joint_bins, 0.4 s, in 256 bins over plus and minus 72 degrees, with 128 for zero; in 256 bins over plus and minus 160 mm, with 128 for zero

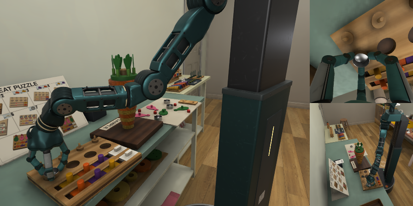R joints -74 33 61 -21 -57 -146, 264 523 807, 1 4 -100, -70 -72 -4, 37, tips 0 -28 152, 23 13 152, -23 13 152. Torso joints 682. Base. Camera -342 604 1185, 72 -62 -30, -66 -75 -3

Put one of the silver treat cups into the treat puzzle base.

128 132 122 129 128 128 40 128 128 128 128 128 128 128 128 128 128 128 128 128
